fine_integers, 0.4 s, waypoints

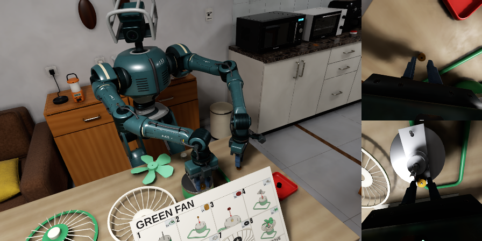R 620 -114 94, 0 0 -100, 20 98 0, 28. L 585 124 46, 0 0 -100, 42 -91 0, 29. Base. Camera 1110 -497 759, -72 46 -52, 58 81 -9
61986,-11392,9380,-3107,-31242,-11,2820,58496,12419,4555,-30628,-6817,51,2852,0,0,0

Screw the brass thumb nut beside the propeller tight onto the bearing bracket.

62015,-11367,9381,-1972,-31369,-23,20,58470,12429,4589,-30627,-6820,53,2852,-13,14,2
